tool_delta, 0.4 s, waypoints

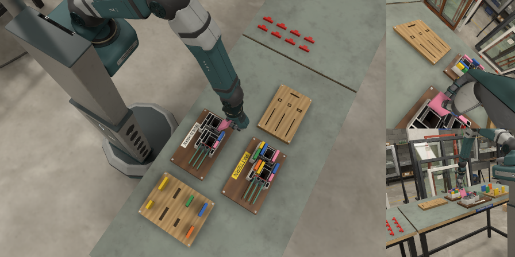R 169 965 373, -30 93 23, 78 38 -50, 6, tips 15 35 124, 21 56 125, 4 56 125. Base. Camera 1960, 2 94 33, 100 -2 0

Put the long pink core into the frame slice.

R503504502500501501494t501513496i499492497m500495498 B500500500
